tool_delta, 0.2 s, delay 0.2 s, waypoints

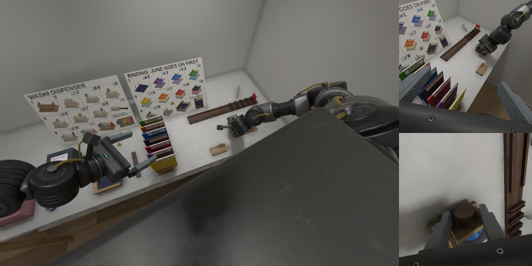R 184 768 475, 0 87 49, -32 -46 83, 44. L -187 448 204, 55 53 65, 74 6 -67, 110. Base. Camera 1607, 0 87 49, 100 0 0

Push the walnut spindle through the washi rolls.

R500507465500500501501 L500500500 B500500500
